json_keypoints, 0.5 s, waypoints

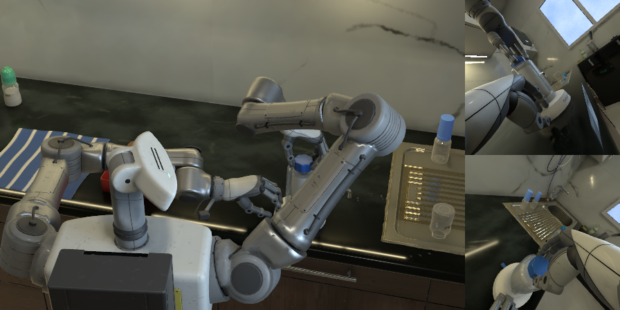R 495 -348 189, 1 0 -100, 15 -99 0, 38, tips 14 23 134, 30 77 135, 7 78 135, -11 73 132. L 484 -275 31, 10 -65 -75, -10 75 -66, 16, tips 16 -34 134, 25 -67 135, 6 -66 135, -11 -68 132. Base. Camera -1006 -272 1271, 81 6 -58, 7 -100 0
{"right": {"points": [493.5, -348.1, 308.8, 490.2, -319.6, 188.7, 498.9, -376.8, 188.9], "thumb": [14.1, 23.5, 133.9], "index": [29.6, 76.6, 135.4], "middle": [6.6, 78.4, 135.3], "ring": [-11.1, 72.6, 131.5]}, "left": {"points": [472.6, -196.7, 121.2, 482.4, -261.4, 19.0, 485.8, -288.3, 42.7], "thumb": [15.9, -34.4, 134.1], "index": [24.7, -67.0, 135.2], "middle": [5.7, -66.1, 134.7], "ring": [-11.1, -67.7, 131.7]}, "base": [0.0, 0.0, 0.000]}

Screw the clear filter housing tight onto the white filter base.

{"right": {"points": [496.5, -349.8, 308.4, 499.9, -329.1, 188.4, 493.7, -370.5, 188.4], "thumb": [21.6, 70.5, 113.9], "index": [22.5, 49.9, 125.5], "middle": [6.6, 62.8, 129.5], "ring": [-11.1, 72.5, 131.5]}, "left": {"points": [473.8, -197.8, 113.7, 483.6, -266.0, 14.8, 485.8, -282.3, 28.6], "thumb": [15.5, -34.5, 134.0], "middle": [5.8, -51.1, 128.8], "ring": [-11.1, -68.0, 131.7]}}
